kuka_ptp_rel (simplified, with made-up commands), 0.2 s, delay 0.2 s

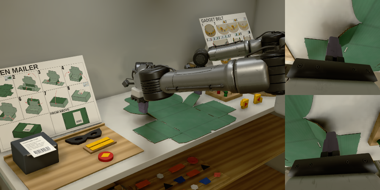R joints 77 22 -97 59 85 -74 38, 652 -177 59, 0 0 -100, 0 -100 0, 0. L joints 72 22 -85 59 76 -80 39, 651 171 59, 0 0 -100, 0 -100 0, 0. Torso joints 479. Base. Camera -373 1031 673, 71 -59 -38, -63 -77 2

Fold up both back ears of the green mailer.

R: PTP_REL {A1 0.15, A2 -1.41, A3 0.18, A4 -0.30, A5 -0.13, A6 -0.44, A7 1.09}
R: GRIP(1.2)
L: PTP_REL {A1 0.42, A2 -1.43, A3 -0.42, A4 -0.33, A5 0.23, A6 -0.17, A7 1.13}
L: GRIP(0.4)
